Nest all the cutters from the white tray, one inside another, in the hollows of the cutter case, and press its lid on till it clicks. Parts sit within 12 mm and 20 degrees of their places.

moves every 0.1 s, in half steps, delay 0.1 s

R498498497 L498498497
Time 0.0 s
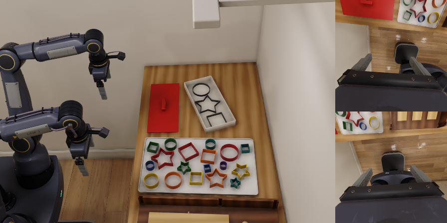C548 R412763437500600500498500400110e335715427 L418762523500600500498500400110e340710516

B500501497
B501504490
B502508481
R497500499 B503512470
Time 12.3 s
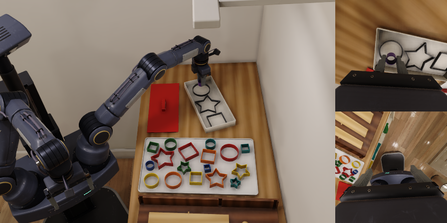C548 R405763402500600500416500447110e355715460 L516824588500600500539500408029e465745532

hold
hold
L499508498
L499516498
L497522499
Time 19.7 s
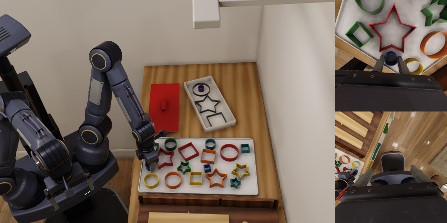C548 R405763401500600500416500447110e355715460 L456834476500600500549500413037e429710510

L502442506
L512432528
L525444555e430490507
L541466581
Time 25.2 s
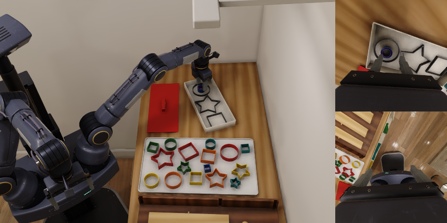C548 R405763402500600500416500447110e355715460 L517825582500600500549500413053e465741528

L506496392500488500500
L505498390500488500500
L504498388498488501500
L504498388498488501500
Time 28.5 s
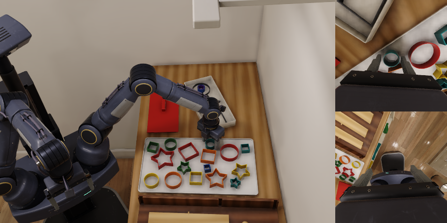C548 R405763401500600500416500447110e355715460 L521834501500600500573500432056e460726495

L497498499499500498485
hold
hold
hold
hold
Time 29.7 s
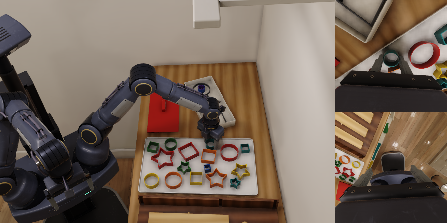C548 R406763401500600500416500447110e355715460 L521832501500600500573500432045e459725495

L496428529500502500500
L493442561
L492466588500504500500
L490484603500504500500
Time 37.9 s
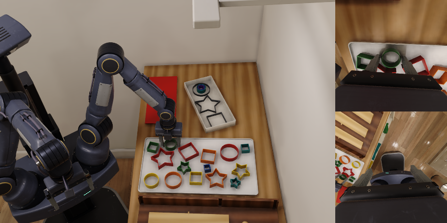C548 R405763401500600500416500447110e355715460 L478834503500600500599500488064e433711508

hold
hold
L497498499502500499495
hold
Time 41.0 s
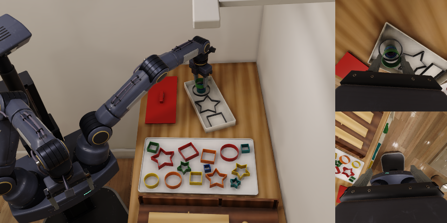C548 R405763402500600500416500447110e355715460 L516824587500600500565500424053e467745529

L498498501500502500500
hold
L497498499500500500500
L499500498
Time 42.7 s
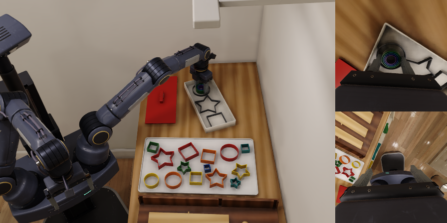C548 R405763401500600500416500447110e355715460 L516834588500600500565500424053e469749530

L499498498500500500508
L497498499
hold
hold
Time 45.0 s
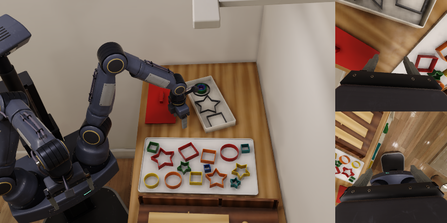C548 R405763401500600500416500447110e355715460 L488823524501600500544500410072e434711509

L450498391498512501500
L450498394500512500500
L450498391500512500500
L452498393498512501500
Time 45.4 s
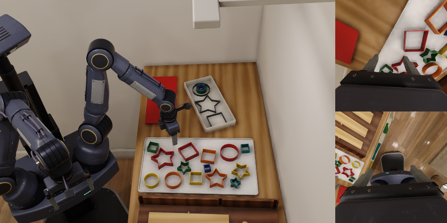C548 R405763401500600500416500447110e355715460 L478823502501600501536500407072e424709511

L452498393498512501500
L452498393498512501500
L450498391498512501500
L450500394498510501500
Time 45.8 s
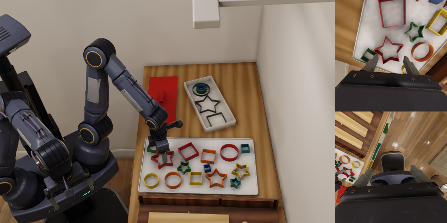C548 R405763401500600500416500447110e355715460 L468823480500600500527500404072e423709513

L451506396500510500500
L456512407500510500500
L469518436498508501500
L482522466
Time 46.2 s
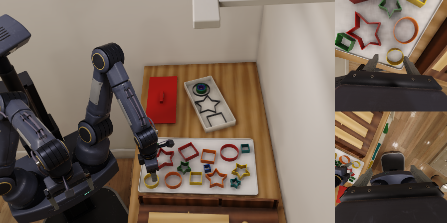C548 R405763401500600500416500447110e355715460 L459826459500600501520501402072e432710507

L491516487
hold
hold
hold
hold
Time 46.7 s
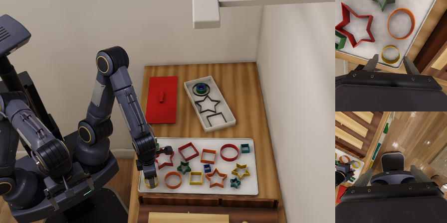C548 R405763401500600500416500447110e355715460 L458828458500600500519500402072e435711505

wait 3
L497512502
L498526504
L498530504
L497524502
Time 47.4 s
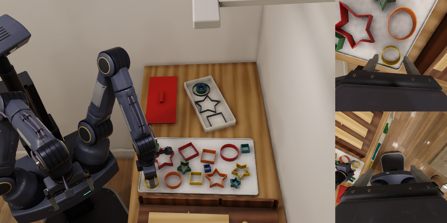C548 R405763401500600500416500447110e355715460 L458831458500600500520500402072e438712502

L496512501
hold
L497498499
L497498499499502498486
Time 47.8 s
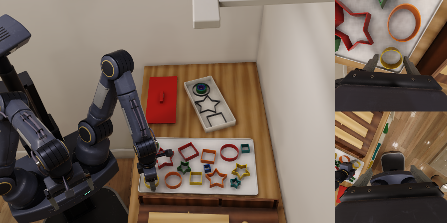C548 R405763401500600500416500447110e355715460 L458834458500600500520500402072e439712501

hold
L498498501500500500500
hold
hold
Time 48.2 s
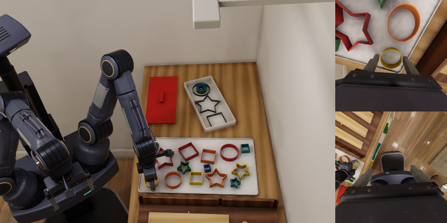C548 R405763401500600500416500447110e355715460 L458834458500600500519500402061e439712501

L496498501500500500494
hold
hold
hold
L498470501
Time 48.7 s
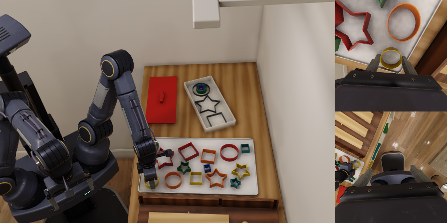C548 R405763401500600500416500447110e355715460 L458834458500600500519500402061e439712501

L502442506
L511430531
L523442559
L534464586
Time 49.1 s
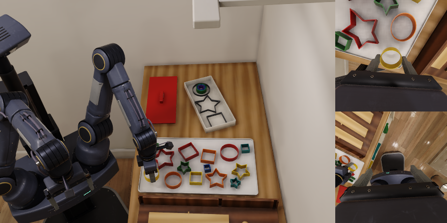C548 R405763401500600500416500447110e355715460 L459824462500600500519500402061e431710508

L542484602
L544498608502500499500
L545500610
L544500608
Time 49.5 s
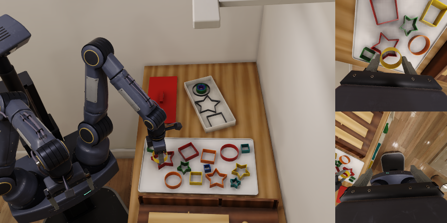C548 R405763401500600500416500447110e355715460 L469820482500600499519499402061e421709514

L546498611
L547498608
L545498610
L544500608
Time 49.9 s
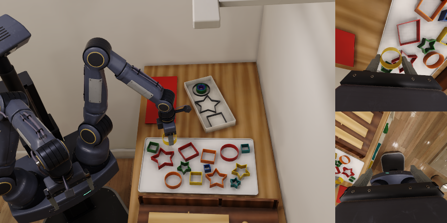C548 R405763401500600500416500447110e355715460 L480821507500600499519499402061e423709512

L545498610
L547498608
L546498607
L545498610
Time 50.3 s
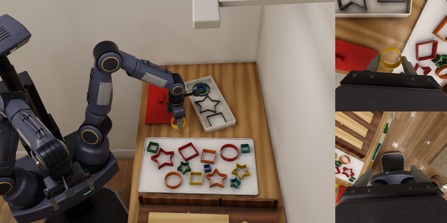C548 R405763401500600500416500447110e355715460 L489820526500600499519499402061e430710509

L545498610
L545498610502502499500
L545500605
L545500610
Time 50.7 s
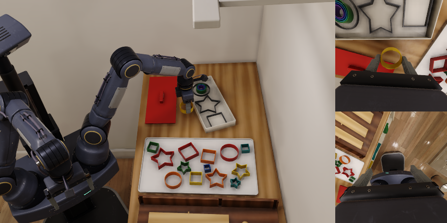C548 R405763401500600500416500447110e355715460 L499820549500600500518500402061e446717508

L544498608
L544498608
L543500603
L543504599
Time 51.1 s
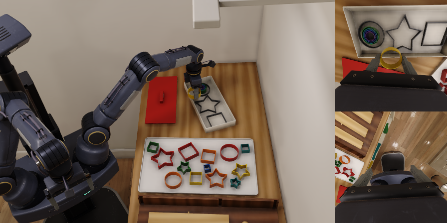C548 R405763401500600500416500447110e355715460 L510821574500600500518500402061e463733518

L537506591
L528514566
L514518539
L506512515
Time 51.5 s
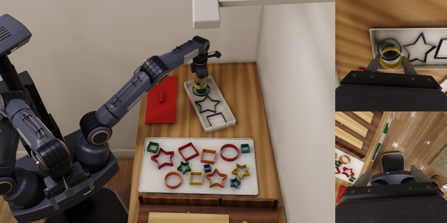C548 R405763402500600500416500447110e355715460 L516824588500600500518500402061e468746528

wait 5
L499498498
hold
hold
hold
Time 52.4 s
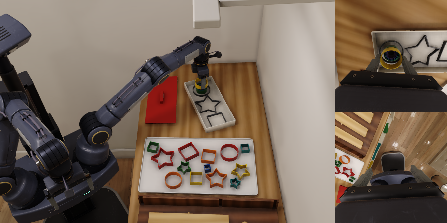C548 R405763401500600500416500447110e355715460 L516824588500600500518500402061e469747529

L499508498
L501516497
L501522497
L499520498
L497518499
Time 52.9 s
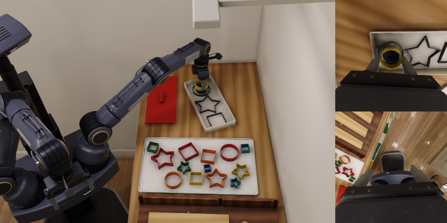C548 R405763401500600500416500447110e355715460 L517827588500600500518500402061e469748529

L496516501
L496520501
L497522499
L497516499
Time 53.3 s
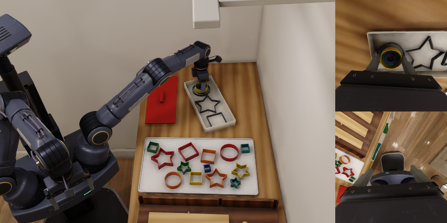C548 R405763401500600500416500447110e355715460 L517831588500600500518500402061e470749529

hold
hold
L498498501
hold
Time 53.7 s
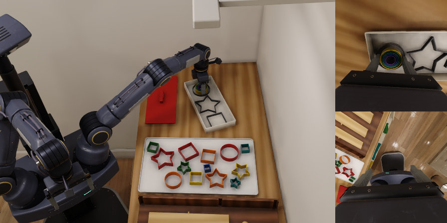C548 R405763401500600500416500447110e355715460 L517834588500600500518500402061e470750529

L497498499500500500510
L497498499500500500508
hold
hold
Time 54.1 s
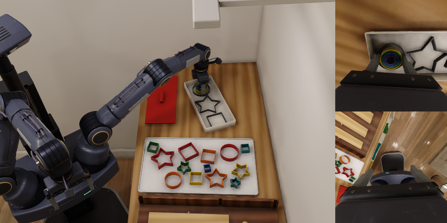C548 R405763401500600500416500447110e355715460 L517834588500600500518500402069e470750529

hold
hold
hold
hold
L497478499
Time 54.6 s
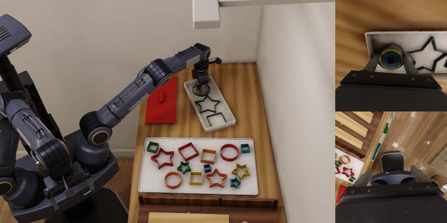C548 R405763401500600500416500447110e355715460 L517834588500600500518500402069e470750529

L497460495500500500511
L491448470
L482452437
L475466410
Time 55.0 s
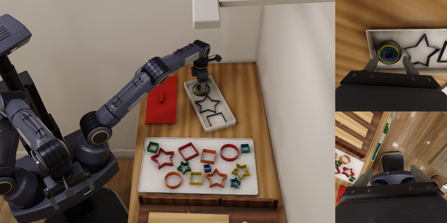C548 R405763402500600500416500447110e355715460 L515825582500600500518500402069e468742524

L470486399
L468496392
L468498392
L469498393
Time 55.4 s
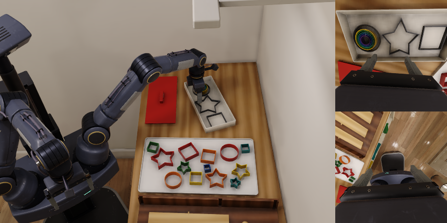C548 R405763401500600500416500447110e355715460 L509823560500600500518500402080e459727512

L469498393
L468498392
L469498390
L468498389
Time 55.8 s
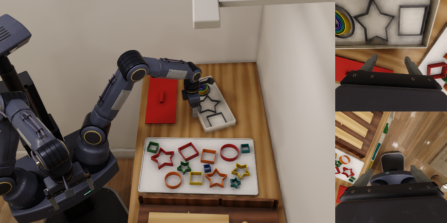C548 R405763401500600500416500447110e355715460 L503823538500600500518500402080e448718506

L468498392
L469498393
L469498390
L469498390
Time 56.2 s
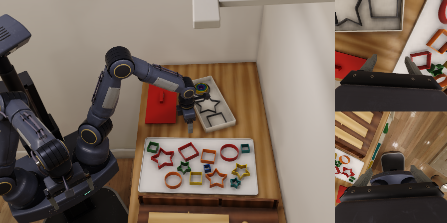C548 R405763401500600500416500447110e355715460 L497823519500600500518500402080e441714505

L466498390
L468498389
L469498390
L468498392498498501500
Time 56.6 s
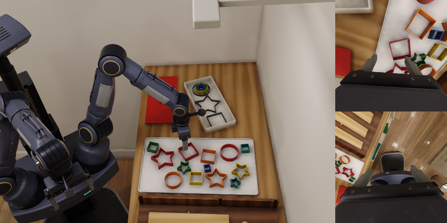C548 R405763401500600500416500447110e355715460 L490823494500600501518501402080e434711505

L468498392
L468498392
L468498392499500498500
L469504400
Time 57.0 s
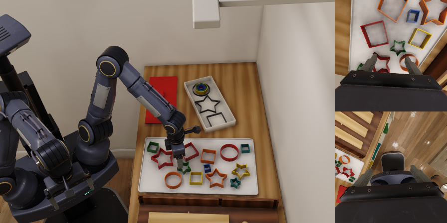C548 R405763401500600500416500447110e355715460 L484823471500600500519500402080e436711502

L472512413
L483520439
L488522465
L494514487
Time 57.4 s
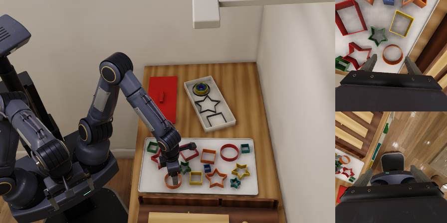C548 R406763401500600500416500447110e355715460 L480827458500600500519500402080e440712495

hold
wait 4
L497498502
hold
hold
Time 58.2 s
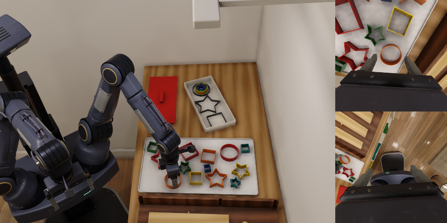C548 R405763401500600500416500447110e355715460 L480828458500600500519500402080e440712494

L498498501
hold
L498500501
L498512501
L497524499
L496528501
L496522501
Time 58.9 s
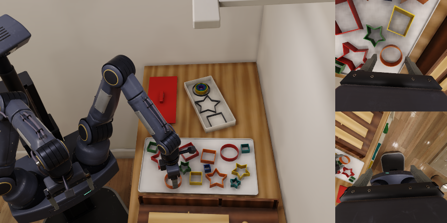C548 R406763401500600500416500447110e355715460 L480831458500600500519500402080e442714492

L497512502
L498504501
hold
L497498499500500500485
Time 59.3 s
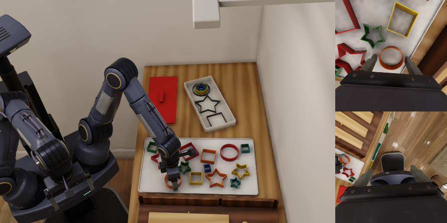C548 R405763401500600500416500447110e355715460 L480834458500600500519500402080e443714491

hold
hold
hold
hold
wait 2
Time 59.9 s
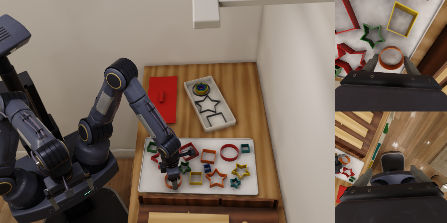C548 R405763401500600500416500447110e355715460 L480834458500600500519500402069e443714491

hold
hold
L497498499500500500494
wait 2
L498470501
L499442506500498500500
L506430530500494500500
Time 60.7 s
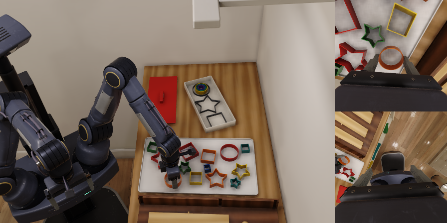C548 R406763401500600500416500447110e355715460 L480830458500600500519500402069e442714492

L513442559500490500500
L519466586500486500500
L525486601500484500500
L526496610500484500500
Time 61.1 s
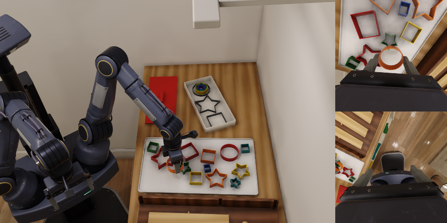C548 R405763401500600500416500447110e355715460 L484821473500600499528499404069e434710504

L526498610502482499500
L526498610502482499500
L527498607502482499500
L528498609500484500500
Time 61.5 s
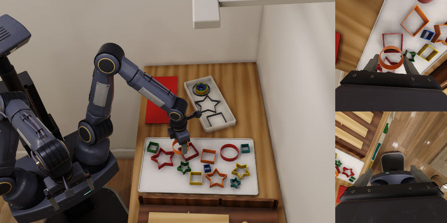C548 R405763401500600500416500447110e355715460 L491821496500600499540499408069e432710507

L528498609500484500500
L525498609502482499500
L525498609502482499500
L527498607502484499500
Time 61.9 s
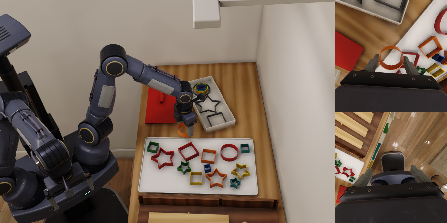C548 R405763401500600500416500447110e355715460 L496821515500600500550500413069e435711506

L528498609500484500500
L526498610500482500500
L525498609502482499500
L526498606502484499500
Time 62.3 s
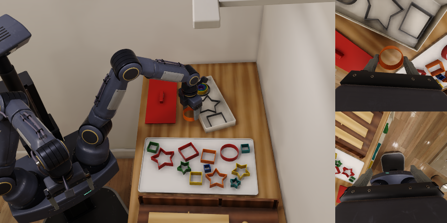C548 R405763401500600500416500447110e355715460 L502821538500600499560499420069e446716504

L528498609502484499500
L528500609500482500500
L528500609500482500500
L526498610502482499500
